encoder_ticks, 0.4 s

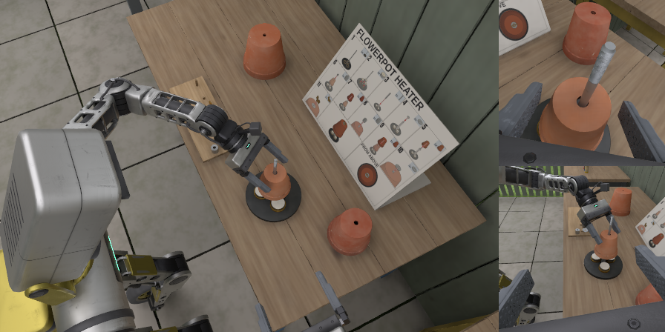R joints 40 53 1 108 -55 90 -50, 382 -213 344, 8 93 -35, 97 1 25, 110. L joints 53 51 -55 112 -107 47 -3, 504 93 150, 48 -67 -57, -81 -58 0, 83. Torso joints 394. Base. Camera 290 -289 1079, 16 41 -90, 91 -42 -3
2502,2646,2064,3279,1422,3076,1477,110,2647,2628,1422,3327,829,2585,2015,83,394,0,0,2048

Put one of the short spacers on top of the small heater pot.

2491,2634,2039,3321,1388,3036,1503,90,2650,2679,1446,3362,875,2595,2005,83,394,0,0,2048
